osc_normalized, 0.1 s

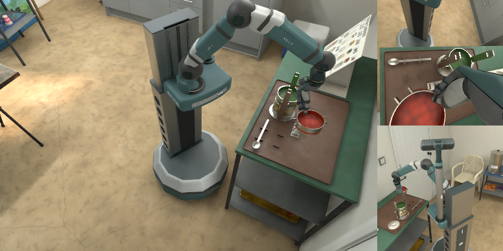R 486 307 989, 56 -22 -80, -74 30 -60, 1, tips 16 38 124, 21 54 126, 3 55 125. Base. Camera 844 -477 1841, -53 30 -79, 54 84 -4

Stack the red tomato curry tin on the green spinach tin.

[-0.059, -0.001, 0.085, -0.003, 0.004, 0.104, 1.00, 0.000, 0.000, 0.000, 0.000, 0.000, 0.000, 0.000, 0.000, 0.000, 0.000, 0.000, 0.000]
